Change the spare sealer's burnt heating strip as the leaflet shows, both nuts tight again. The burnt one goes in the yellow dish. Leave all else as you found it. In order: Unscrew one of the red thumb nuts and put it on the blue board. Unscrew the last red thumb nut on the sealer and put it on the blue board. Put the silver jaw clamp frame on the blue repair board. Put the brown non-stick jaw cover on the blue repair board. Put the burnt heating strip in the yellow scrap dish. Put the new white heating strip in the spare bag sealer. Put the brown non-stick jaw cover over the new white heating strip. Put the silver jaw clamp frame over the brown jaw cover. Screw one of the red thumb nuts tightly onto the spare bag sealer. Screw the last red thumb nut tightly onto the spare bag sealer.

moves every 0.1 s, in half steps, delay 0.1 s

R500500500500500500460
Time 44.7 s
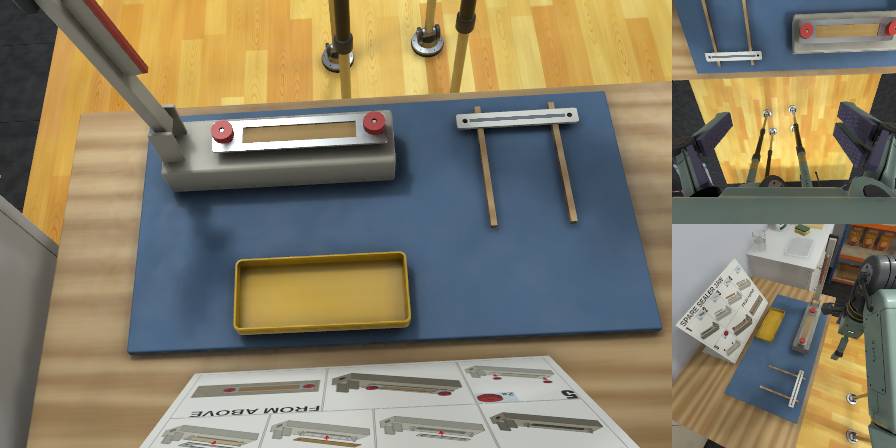C565 R519625397498600499400498501120e592605434

R497504497500516500460
R495508491500538500460
R492512483499562498460
R488516479499580498460e486530463
R487518477499590498460e486522470
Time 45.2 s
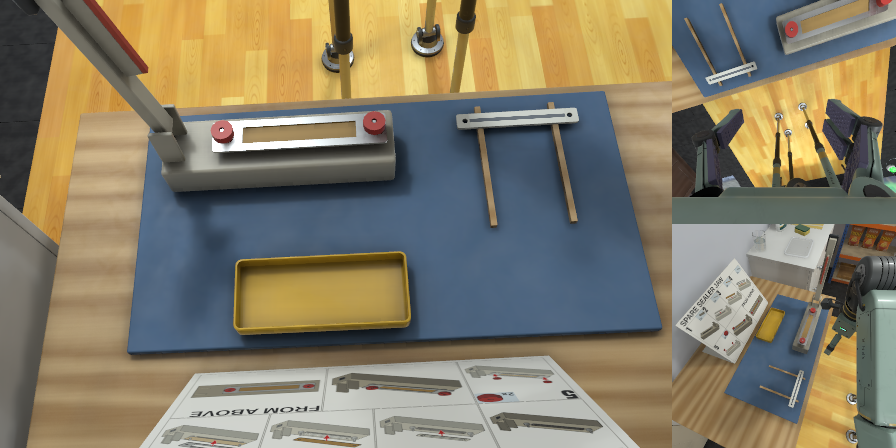C565 R517627395498600499406499534094e591609430

R488518479499590498460e488514479
R487520477499592498463e488514479
R487520477499590498500e488516479
R487518477499588498500e491498492
R487518477499592498500e494482505
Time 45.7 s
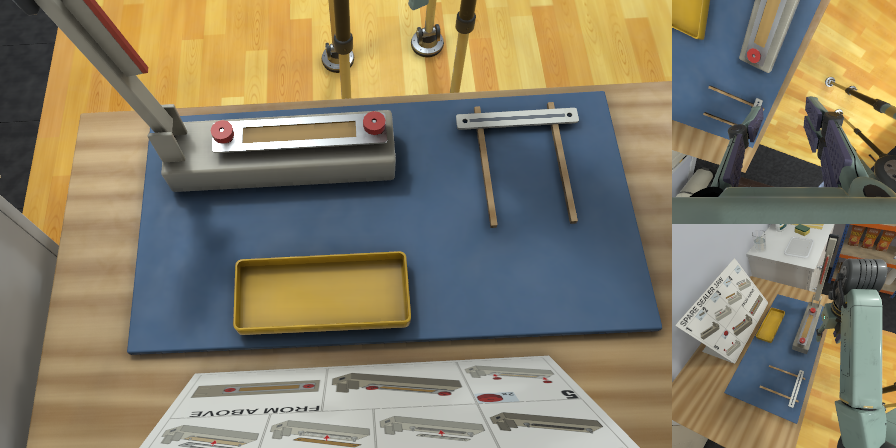C565 R514632389499600500462500593049e587614423

R490518478499592498500e494486502
R490518478499592498500e492500493
R487518477500592500500e491500492
R487518477500590500500e489508486
R487518477497592500500e488504489
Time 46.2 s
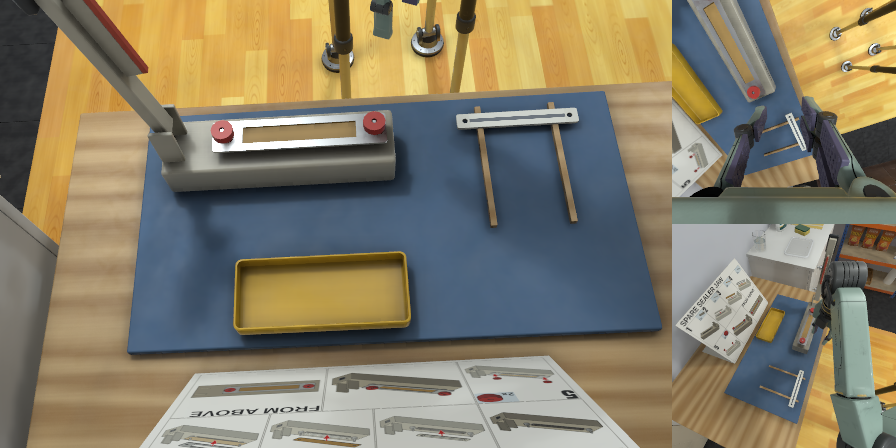C565 R511637383499600500545500589044e584612422

R487518477499590498500e489510486
R488518479500592500500e488504489
R487518477500592500500e489510486
R488518476499592498500e487512484
R487518477499592498500e486508486
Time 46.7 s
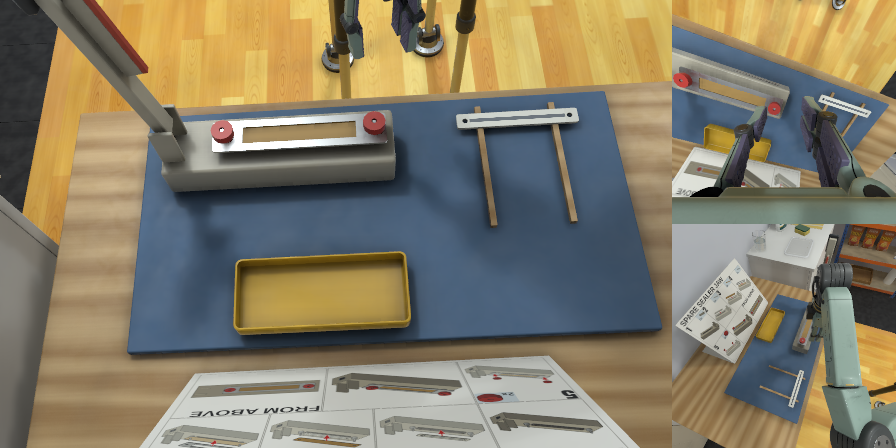C565 R507642377499600500597501526044e581614418

R488520479500590500500e487512484
R488520479500588500500e488504489
R491526482500572500500e494506492
R494530489500548500500e499514493
R496528495500524500500
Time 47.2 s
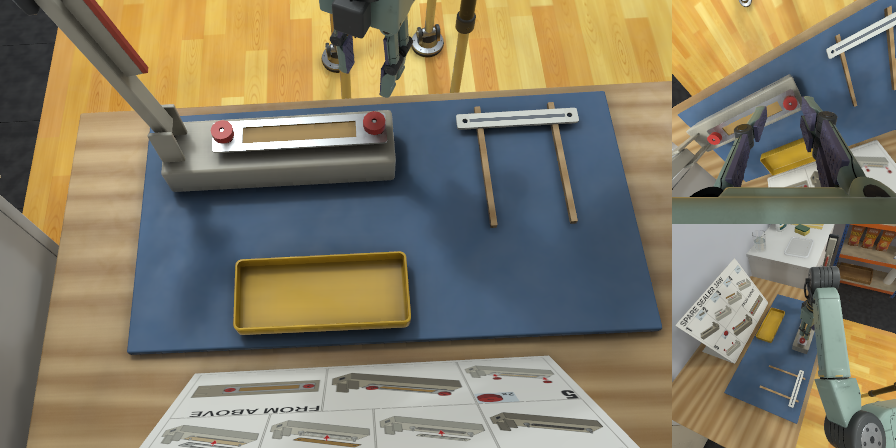C565 R504648371500600500589500454044e578616415

R499520498
R500510500
hold
R500500500500500500500
R500500500
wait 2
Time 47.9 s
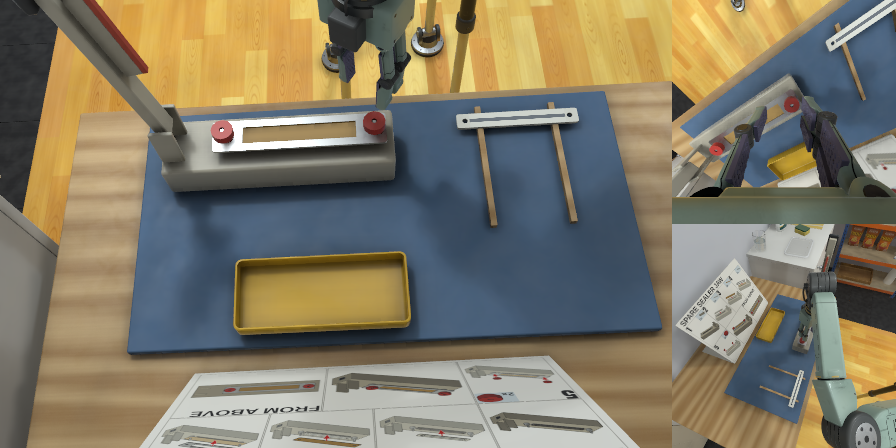C565 R504652371500600500585500448044e578619414

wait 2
R504518492500504500500
R506536485500510500500
R508548481500512500500
R507550484500510500500
R505546491
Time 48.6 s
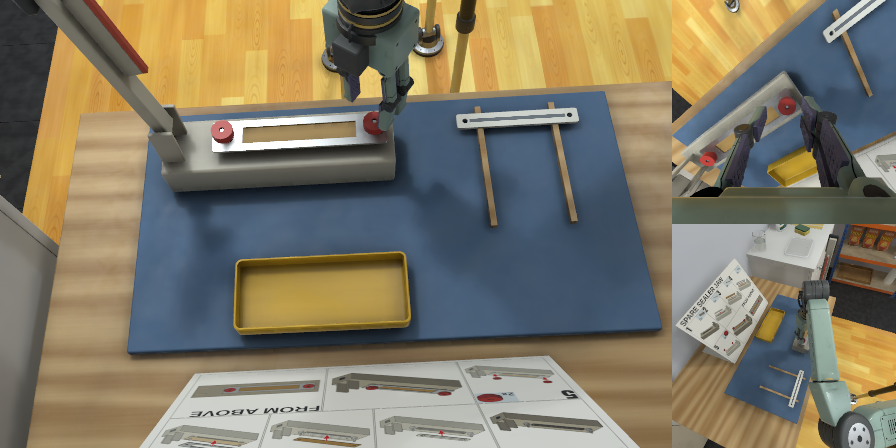C565 R505660368500600501582500442044e579623413

R502538496
R500526500
R500516500
hold
hold
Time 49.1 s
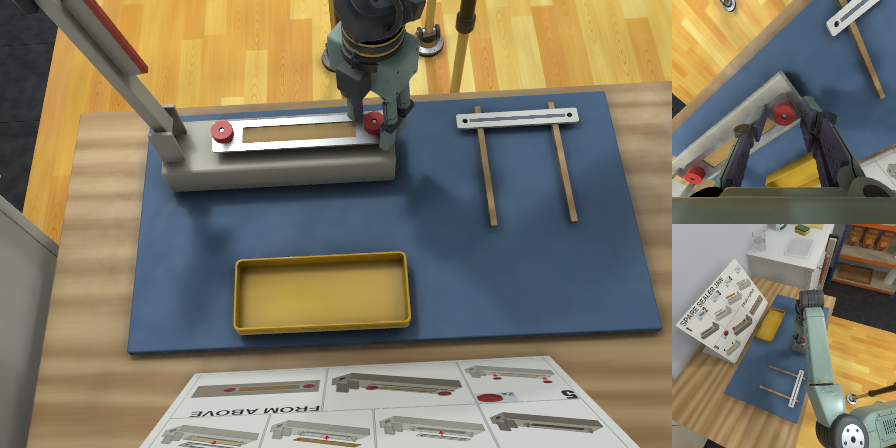C565 R506667367500600500581500441044e581628412

hold
R500500500500500500477
hold
hold
hold
hold
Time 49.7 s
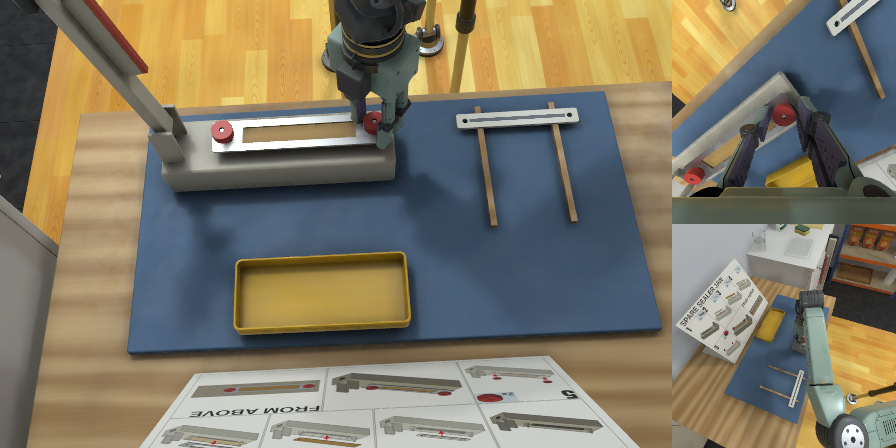C565 R506667367500600500581500441030e581628412

hold
hold
R500500500500500500492
R500500500500476500500
R500500500498434501500
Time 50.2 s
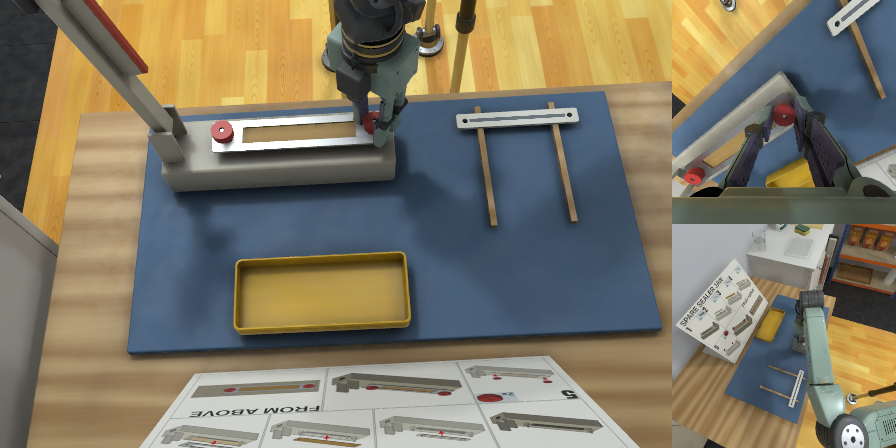C565 R506667367500600500581500441026e581628412

R502500499497402500500
R502500499500392500500
R500500500500390500504
R500500500500390500500
R500500500500392500500
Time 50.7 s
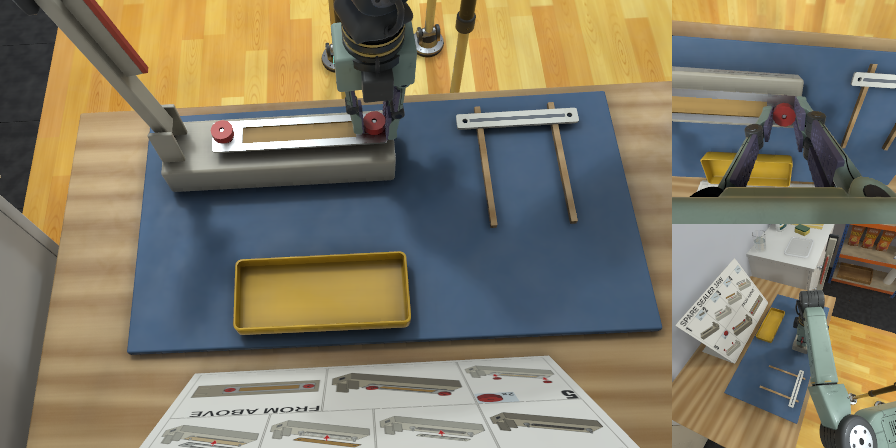C565 R506667367500600500598500519026e581622414

R500500500500392500500
R500500500500390500500
R500500500500392500500e498490504
R500500500500390500500e500496503
R500500500500390500500e500506497
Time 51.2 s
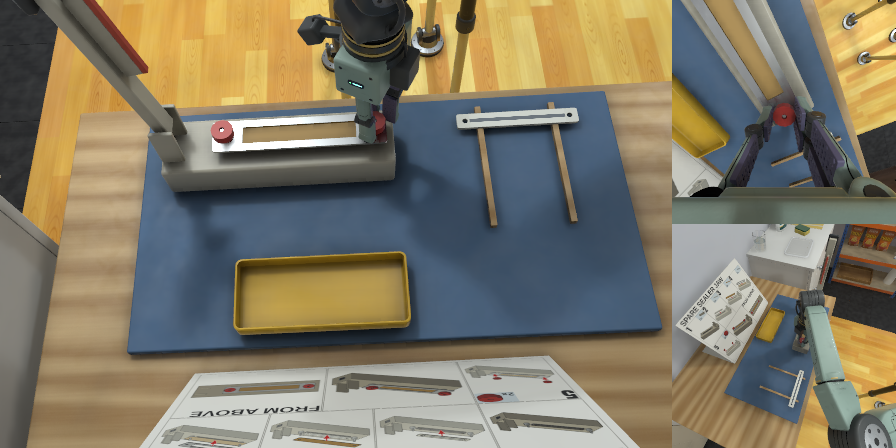C565 R506667367500600500536500593026e580616417

R500500500500390500500
R500500500500392500500e502504499
R500500500500392500500e502506499
R500500500500392500500e500500500
R500500500500392500500e502502499
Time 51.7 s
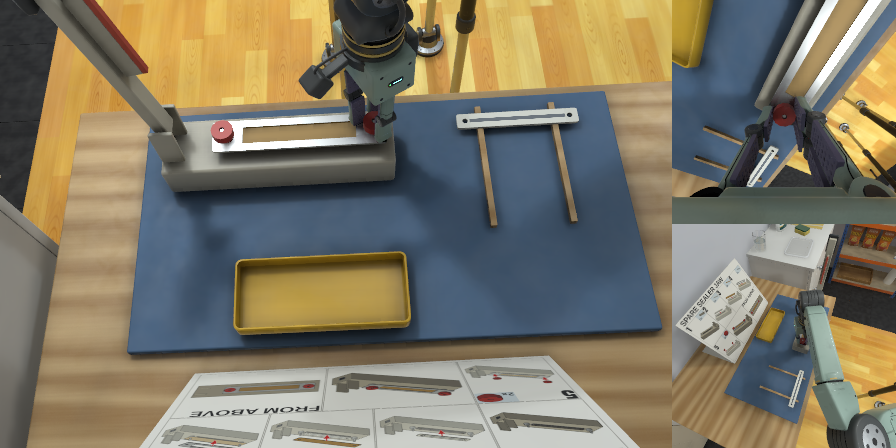C565 R506667367500600500440500580026e580616417

R500500500500390500500e501496502
R500500500500392500500e502504499
R500500500500390500500e500498503
R500500500499390498500e500504500
R499500498499390498500e500500500
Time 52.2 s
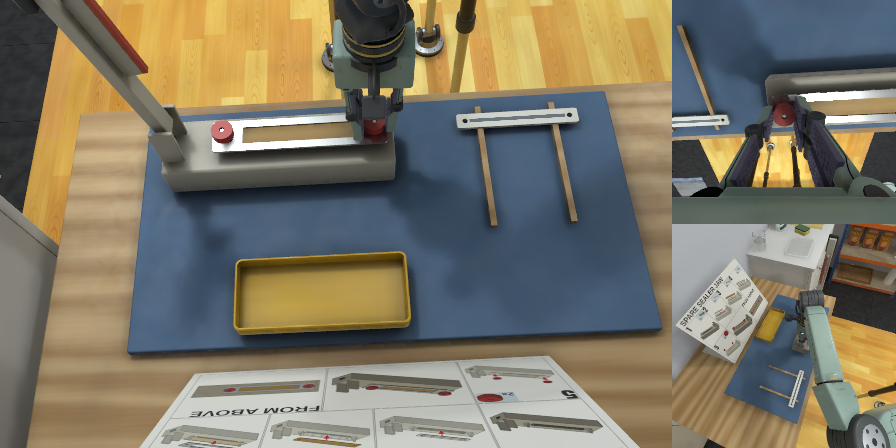C565 R506667367500600501400500493026e580616417

R499500498500390500500e500498500
R499500498500392500500e500500500
R500500500499390498500e500496503
R500500500499392498500e502504499
R500500500500416500500
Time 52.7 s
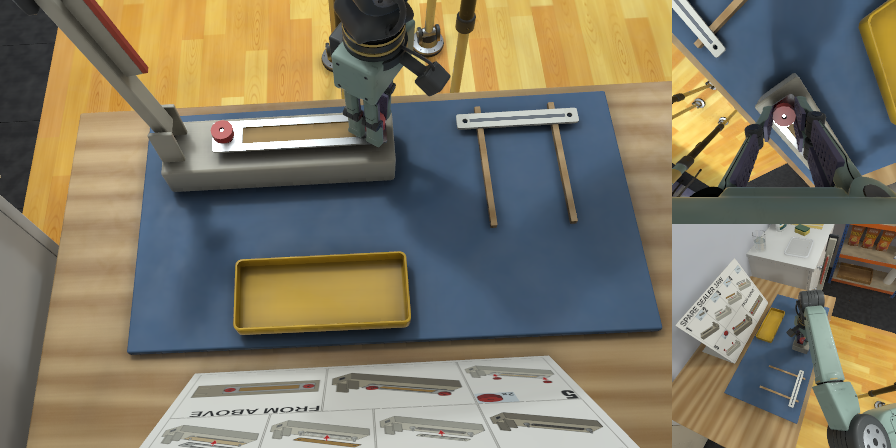C565 R506667367500600500454500411026e580616417

R499500498500458500500
R500500500500488500500
hold
hold
R500500500500500500515
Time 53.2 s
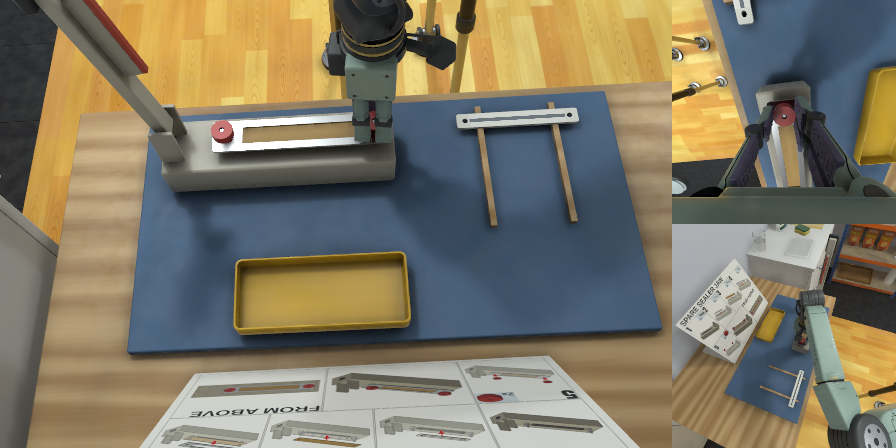C565 R506667367500600500491500400026e580615417

R500500500500500500508
hold
hold
R500500500500528500500e503516495
R500500500500574500500
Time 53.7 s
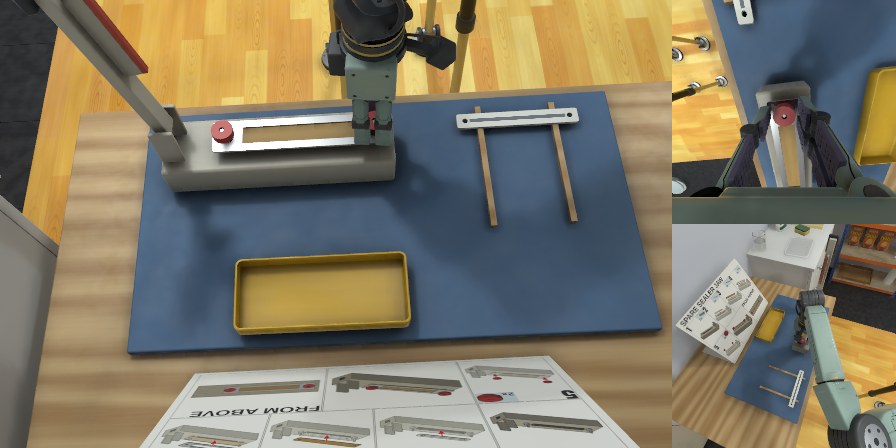C565 R506667367500600500491500400034e580615417

R500500500500606500500
R499500498500614500500
R500500500500618500500
R500502500500620500500
R500500500500618500500e500508497
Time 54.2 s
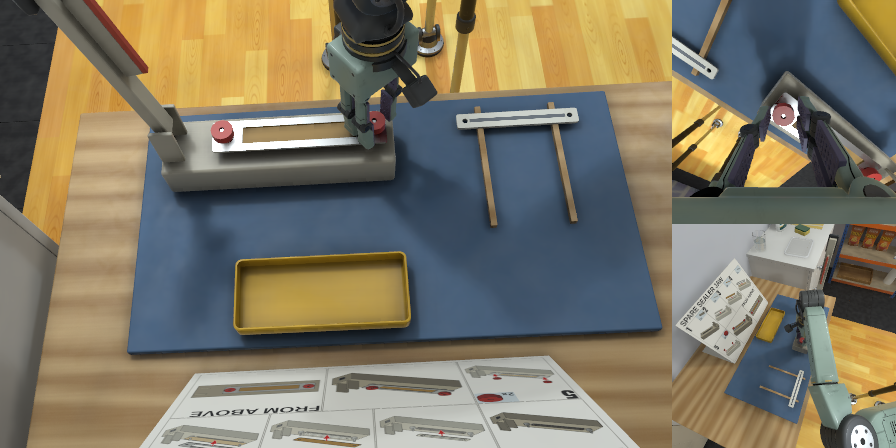C565 R506667367500600500417500445034e581623414

R500500500500616500500
R500500500500620500500e500498500
R500500500500618500500e498492501
R500500500499618498500
R500500500500620500500e498496501
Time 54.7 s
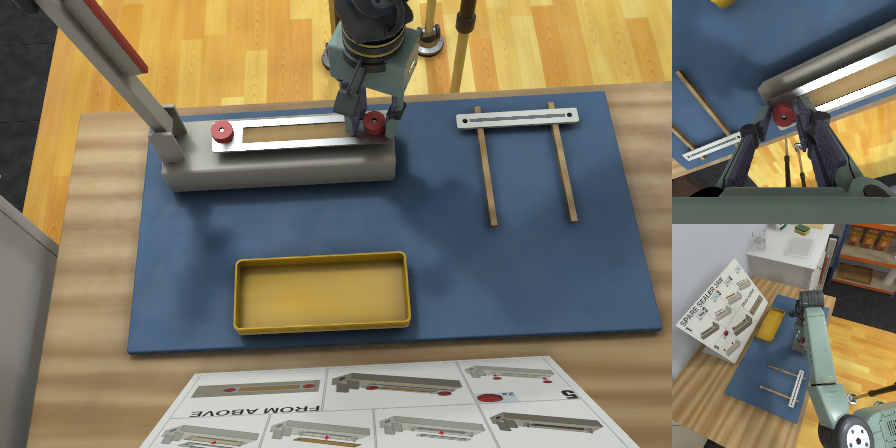C565 R506667367500600500412500548034e581624413

R500500500500618500500
R500498500500620500500e500508497
R500500500500618500500e498494501
R500502500500620500500
R500500500500618500500e500500500
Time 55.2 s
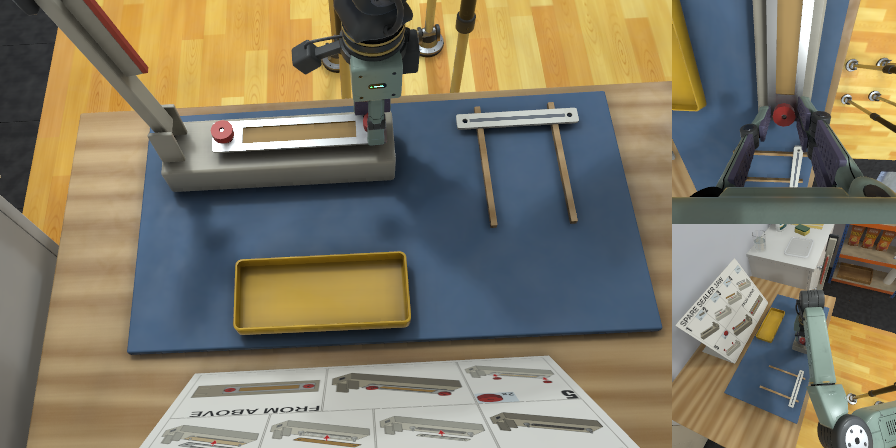C565 R505667367500600500503500600034e581625413

R500500500502618499500e498494501
R500500500500618500500
R500500500500618500500e501496502
R500500500500620500500
R500498500499620498500e500498500
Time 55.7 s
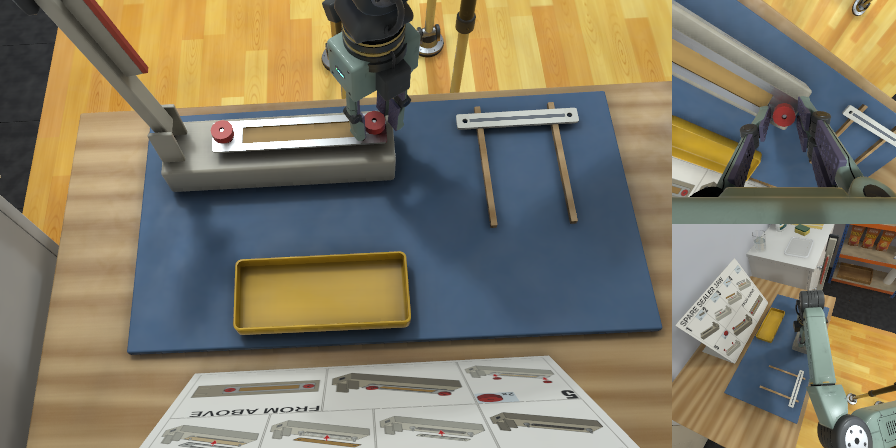C565 R506667367500600500590500544034e581625413

R500502500500618500500e500494503
R500500500502616499500
R500500500500592500500
R500500500500544500500
R500500500500512500500
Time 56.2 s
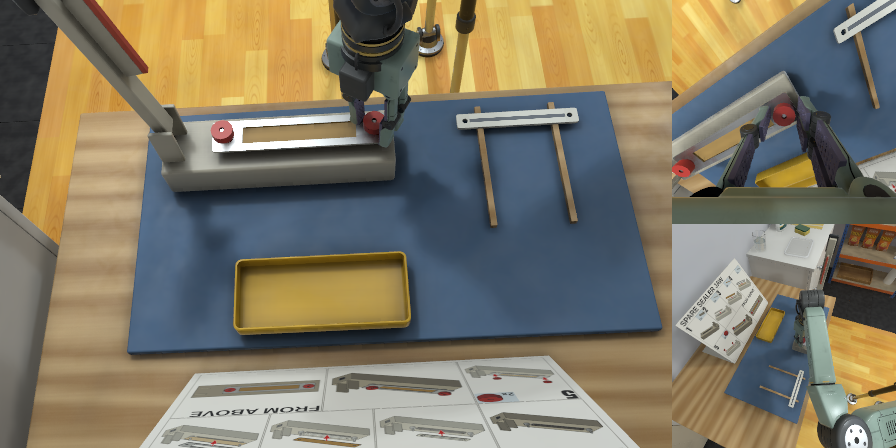C565 R505667367500600500584500446034e581626413

hold
hold
R502500499500500500486
hold
hold
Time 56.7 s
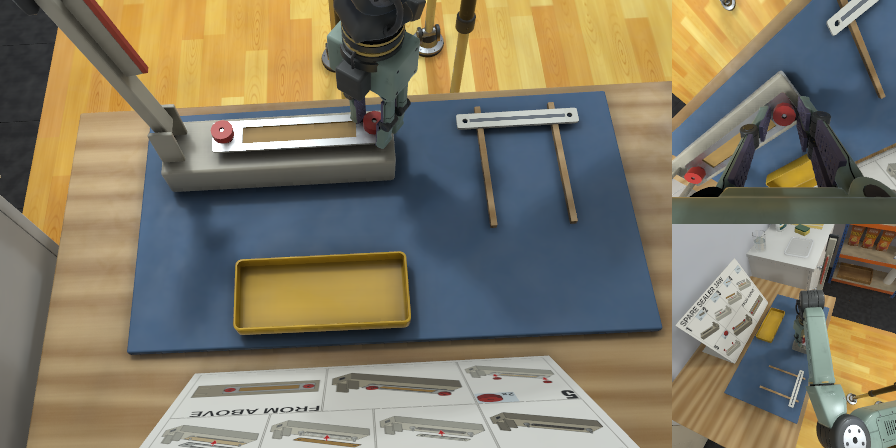C565 R506667367500600500581500441033e581627412

hold
hold
hold
R500500500500474500492
R500500500500426500500
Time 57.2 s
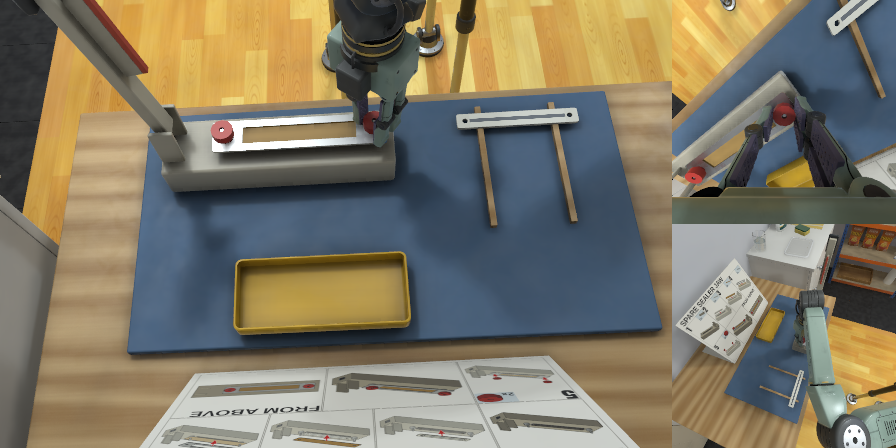C565 R505667367500600500581500441026e581627412

R500500500500394500500
R500500500500384500500
R500500500500382500500e497458515
R500500500500380500500
R500500500500382500500
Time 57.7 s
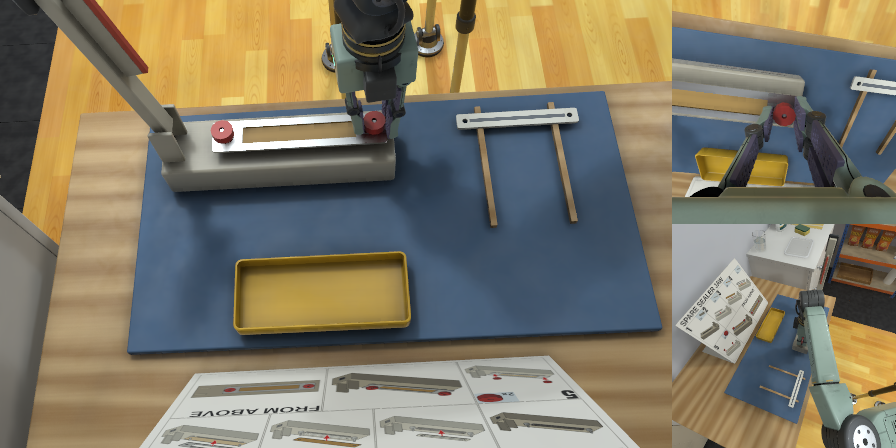C565 R506667367500600500596500526026e581620415

R500500500500382500500e500494503
R500500500500384500500
R500500500500380500500e500506497
R500500500500382500500
R500500500500380500500e500506497
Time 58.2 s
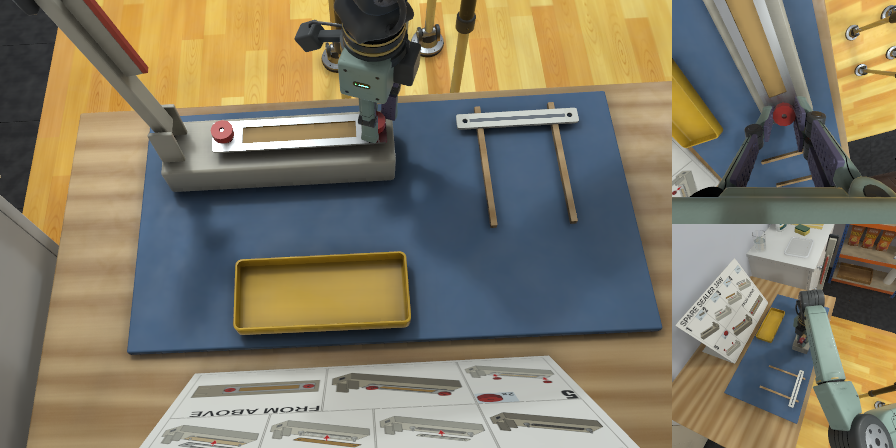C565 R506667367500600500522500598026e580616417

R500500500500382500500e499502498
R500500500500380500500e500506497
R499500498500380500500e500498500
R499500498500382500500e500504497
R499500498498380501500e500500500
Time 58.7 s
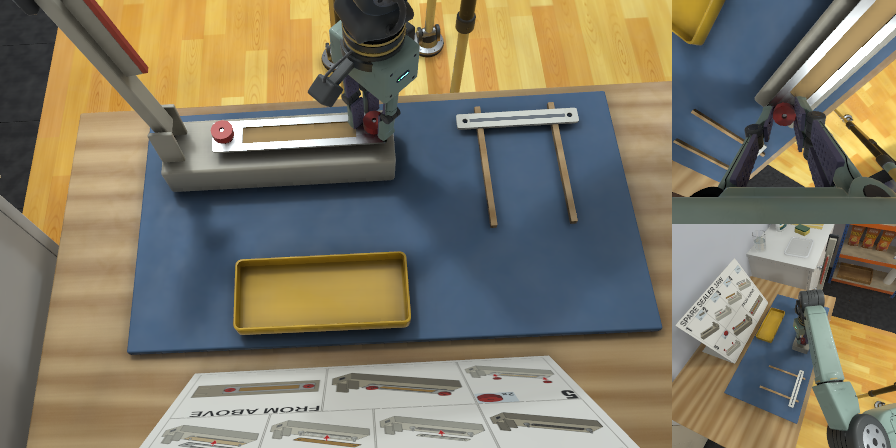C565 R506667367500600501424500564026e580616417

R499500498497382500500e501500502
R499500498499382498500e500500500
R499500498500380500500e500500500
R499500498500380500500e500502500
R500500497500384500500e498490504
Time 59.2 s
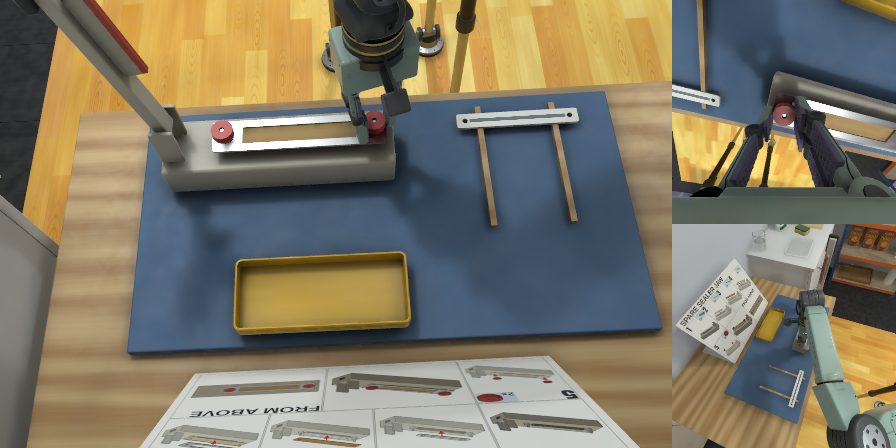C565 R506667367500600500408500461026e580616417

R500500497500384500500e500500500
R502500499499380498500e498494501
R502500499499404498500
R502500499499452498500
hold
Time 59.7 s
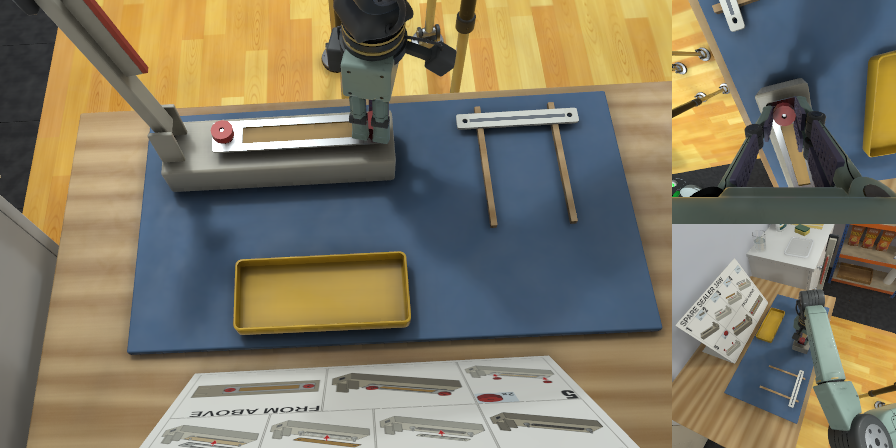C565 R505667367500600500485500401026e580614417

hold
R502500499500500500514
R502500499500500500508
hold
hold
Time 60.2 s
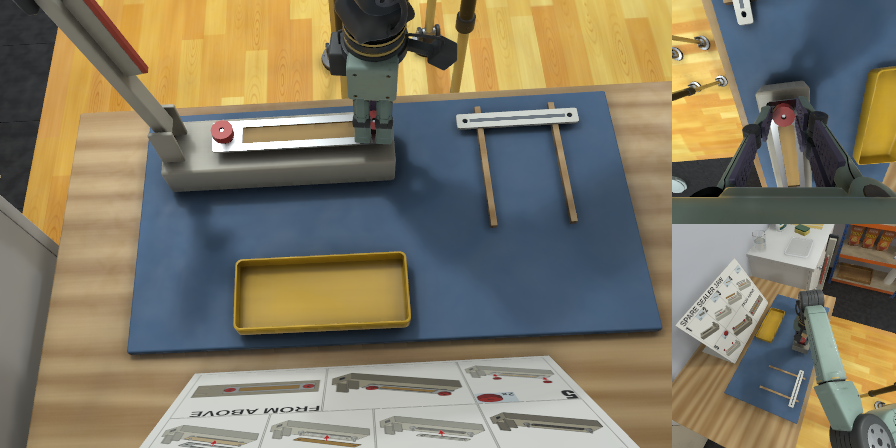C565 R506667367500600501491500400033e580614418

R498500501499508498500
R500500500500548500500
R500500500500594500500
R500502500500616500500
R498500501500616500500e503540485
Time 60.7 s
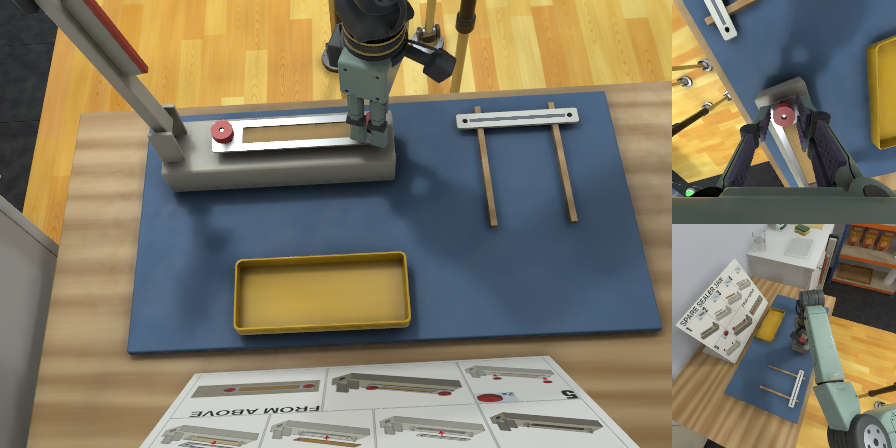C565 R506667367500600500457500410034e581617416

R500500500500618500500
R502500499500620500500
R500500500500620500500e499516493
R500500500499620498500e499500498
R500500500499620498500
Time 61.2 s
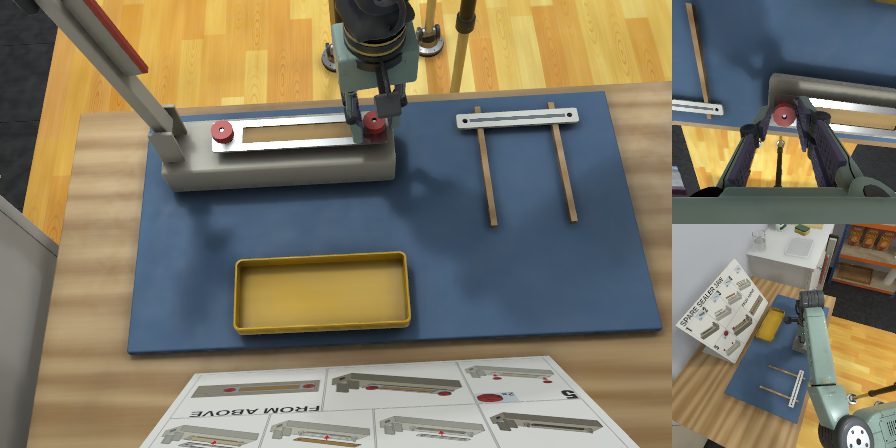C565 R506667367499600500400499496034e581625413

R500500500502618499500e498496501
R499502498502616499500e498496501
R500500500500618500500e500500500
R500500500500618500500e501496502
R500500500500620500500
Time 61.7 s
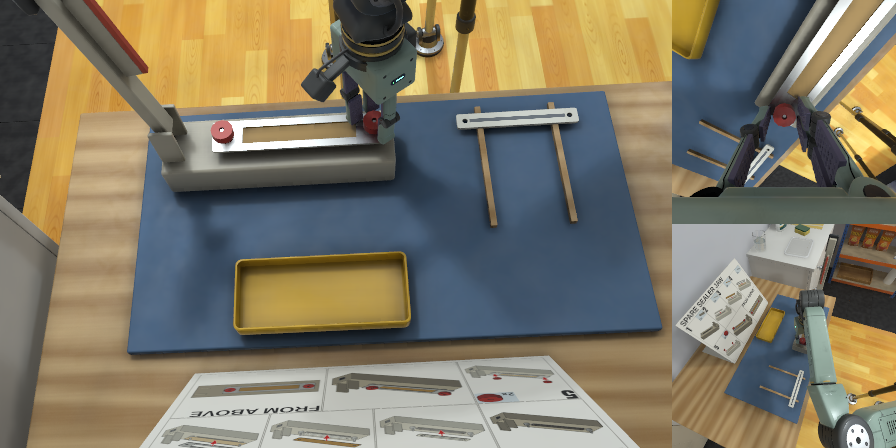C565 R506667367500600500450500587034e581625413

R500500500500618500500e498494501
R500500500500620500500e498494501
R500498500500618500500
R500500500500620500500e499502498
R500502500502618499500e500500500
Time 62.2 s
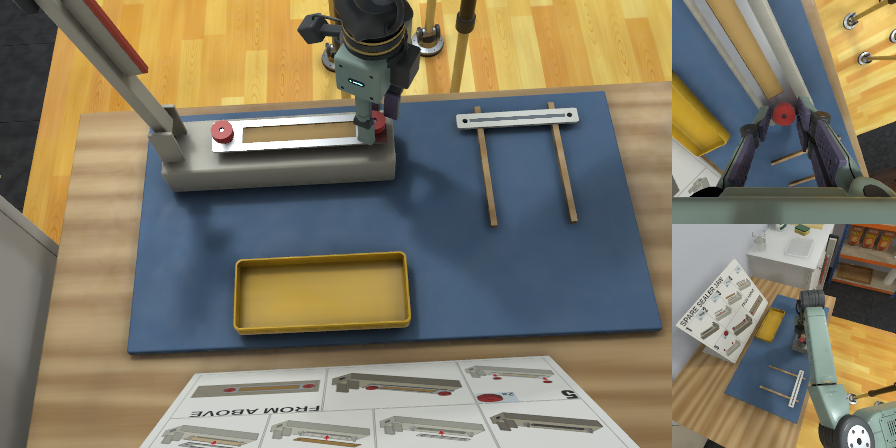C565 R506667367500600500554500584034e581625413

R500500500502618499500e499502498
R500500500500620500500e498494501
R500500500500618500500
R500500500500618500500
R500500500500610500500e500500500
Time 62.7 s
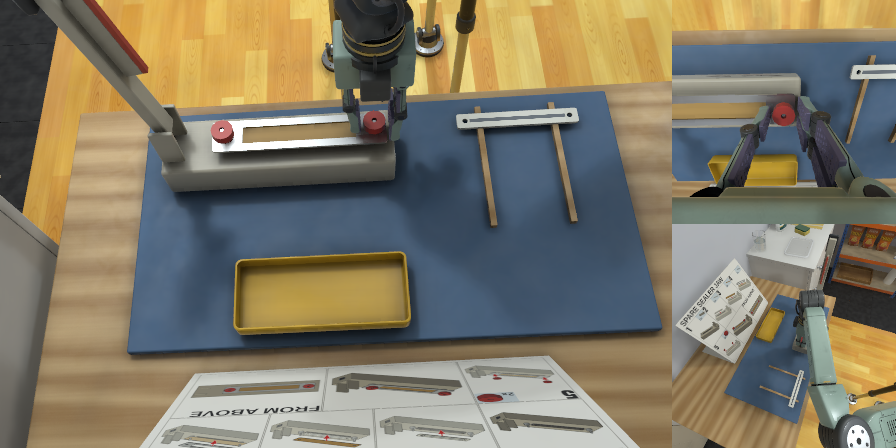C565 R506667367500600500600500490034e581625413

R500500500500570500500e501480507
hold
R500500500500504500500
hold
hold
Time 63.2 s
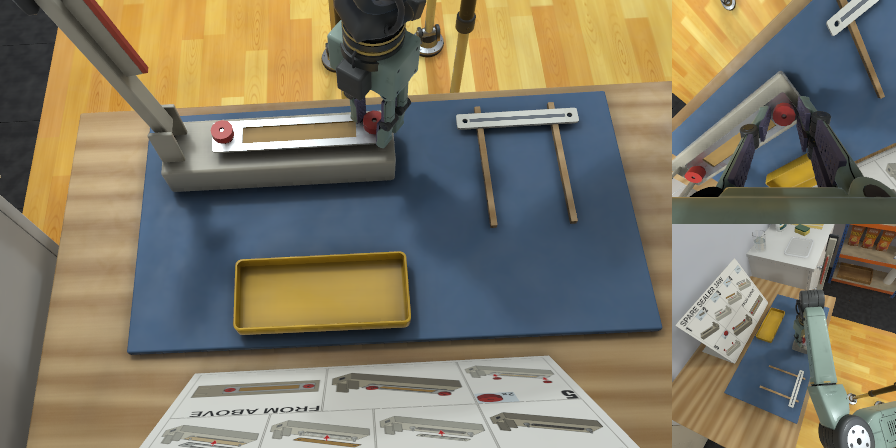C565 R506667367500600500581500441034e581625413

R500500500500500500486
hold
hold
hold
hold
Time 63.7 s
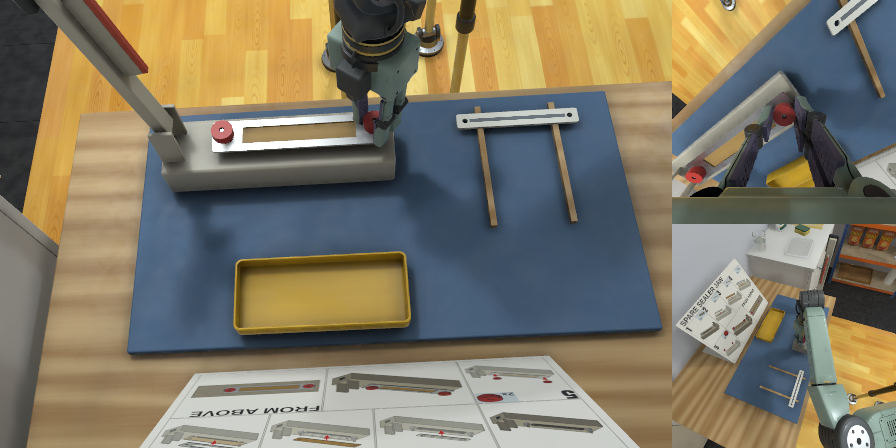C565 R505667367500600500581500441026e581625413

hold
R500500500500492500492
R500500500500450500500
R500500500500406500500
R500500500500388500500
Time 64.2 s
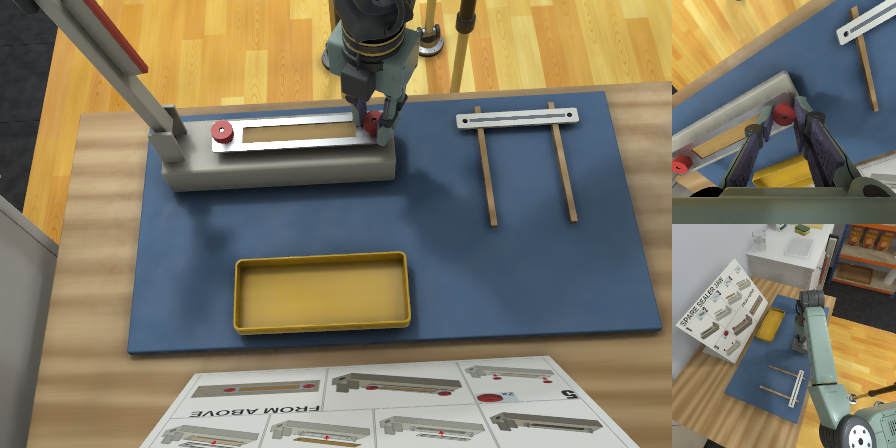C565 R506667367500600500593500463026e581624414

R500500500500384500500
R500500500500380500500
R500500500500380500500e498482507
R500500500500382500500
R500500500500382500500e500506497
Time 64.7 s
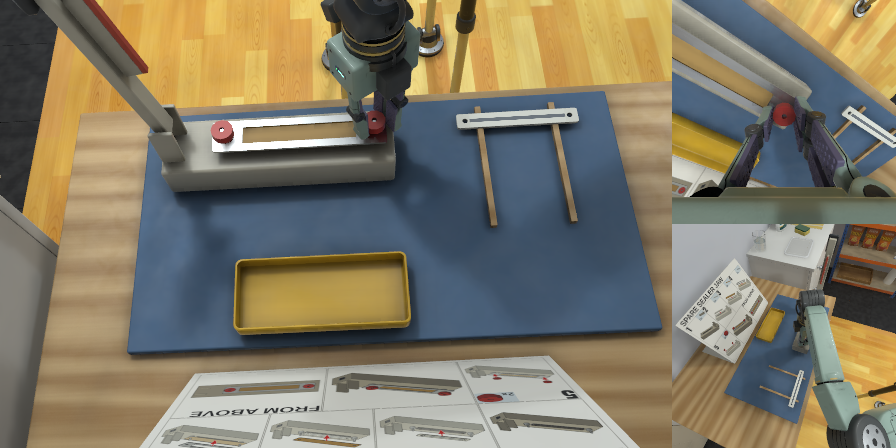C565 R506667367500600500577500564026e580616417

R500500500500380500500
R500500500500380500500e500502500
R500500500500380500500e500500500
R500500500500382500500e500506497
R500500500500380500500e502502499
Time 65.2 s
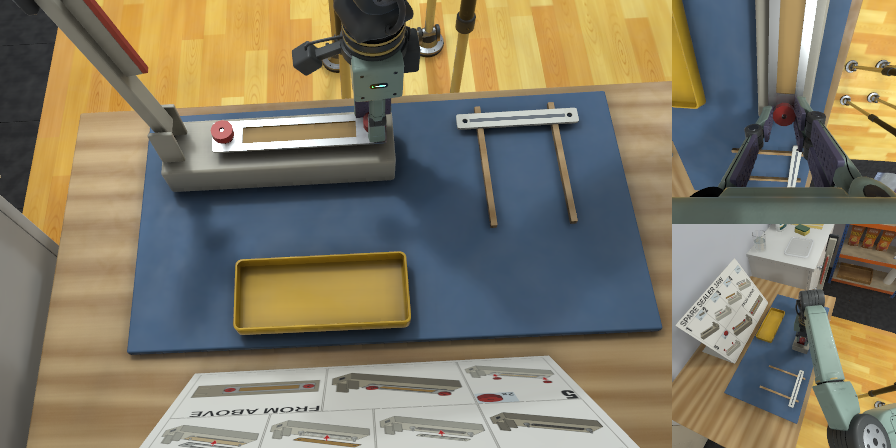C565 R506667367500600500479500598026e580616417

R500500500500380500500e500494503
R500500500500382500500e500500500
R500500500498380501500
R499500498498380501500e502504499
R499500498500384500500e499502498
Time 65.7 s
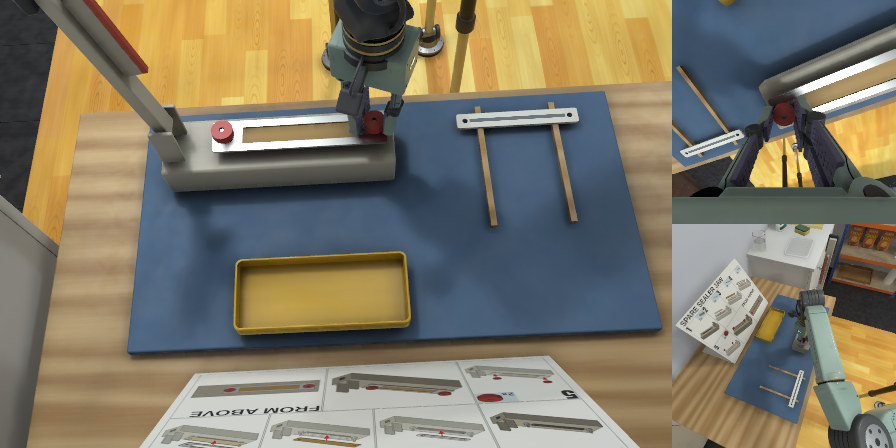C565 R506667367500600500403500525026e580615417

R499500498500384500500e500508497
R499500498500382500500e501498502
R502500499500380500500e502502499
R502500499499382498500e501498502
R502500499499382498500e502506499
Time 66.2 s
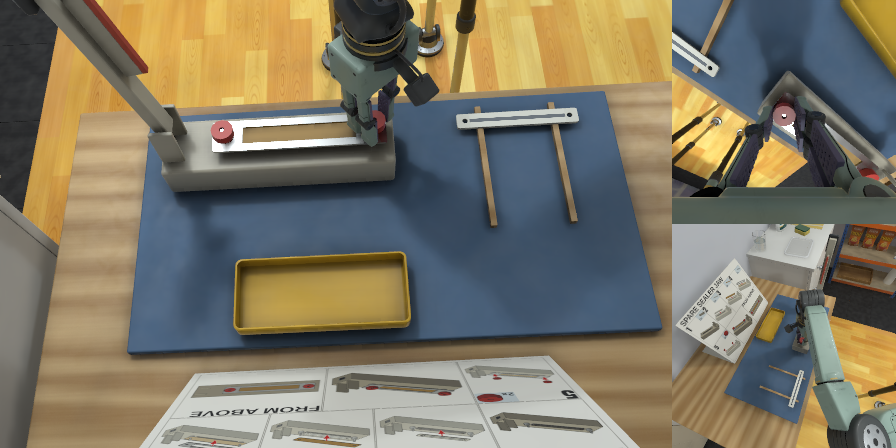C565 R506667367500600501433500426026e580616417

R502500499499392498500e500502500
R502500499500432500500
R502500499500472500500
hold
hold
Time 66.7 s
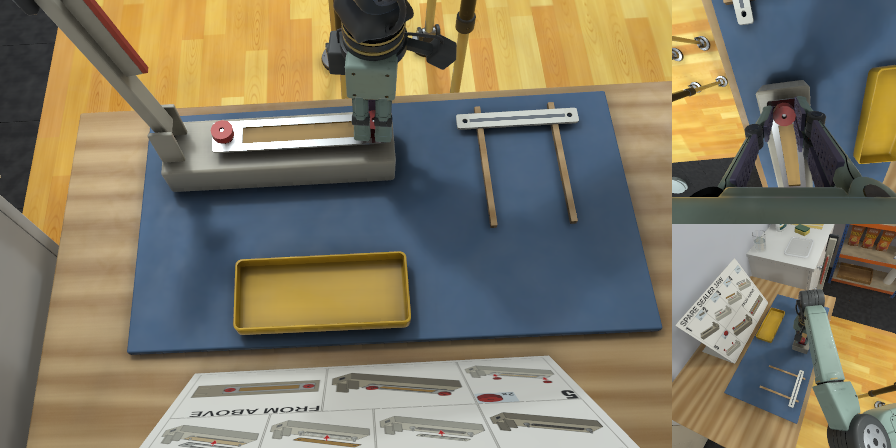C565 R506667367500600500491500400026e580616417

R502500499499500498514
R502500499499500498508
hold
R500500500500502500500
R498500501500510500500
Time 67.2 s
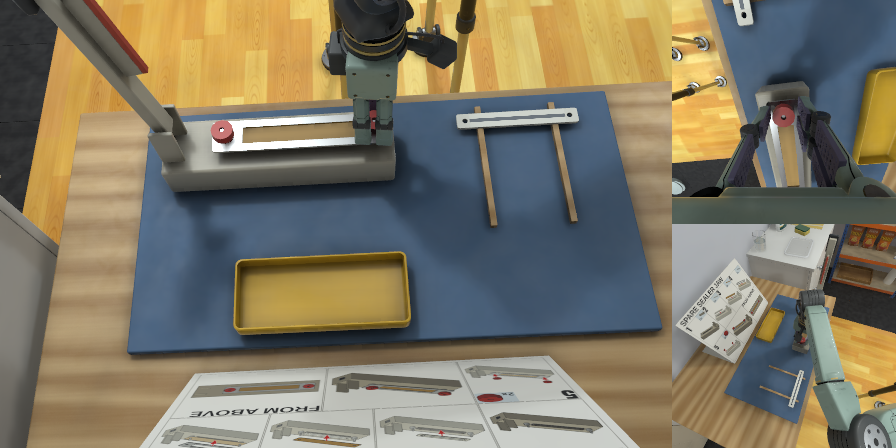C565 R506667367500600500491500400034e580616417

R498500501500550500500
R500500500500592500500
R500500500500614500500
R500500500500616500500
R500500500502616499500e500538484
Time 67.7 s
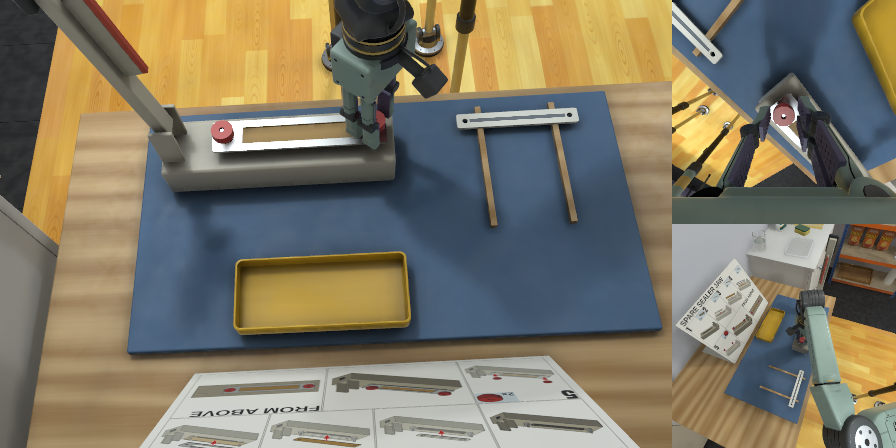C565 R506667367500600500431500428034e581620415

R500502500502620499500e498520491
R500502500500620500500e499502498
R500498500500620500500
R500498500500620500500e497494500
R500502500500620500500
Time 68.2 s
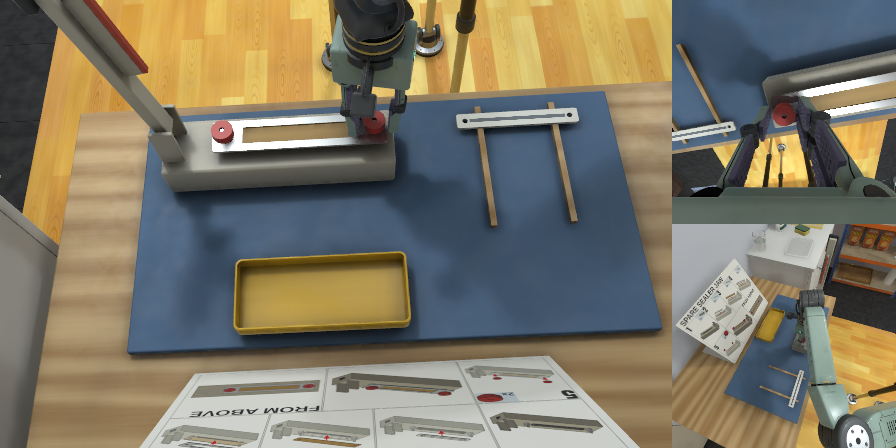C565 R506667367500600500404500528034e581625413

R500500500500620500500e500508497
R500500500500618500500e498494501
R500500500500618500500
R500500500500616500500e501498502
R499500498500618500500e501496502
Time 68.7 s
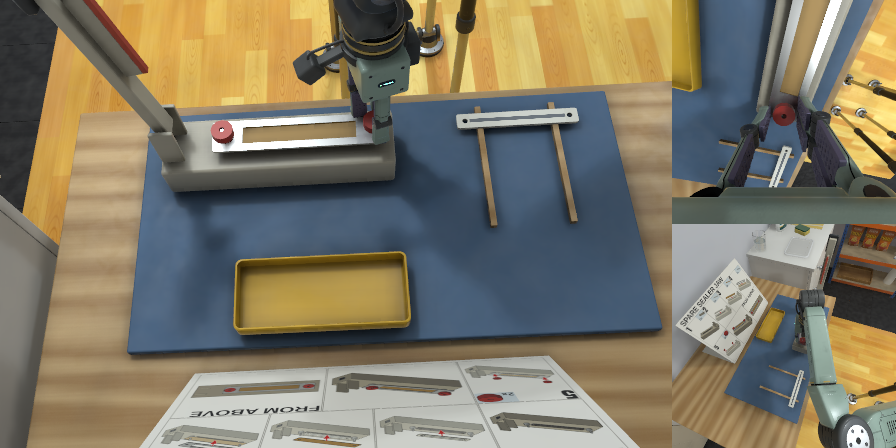C565 R506667367500600500481500598034e581625413

R500500500500618500500
R501500502500618500500e503498503
R500502500500618500500
R500498500500618500500e498496501
R499500498502616499500e498492501
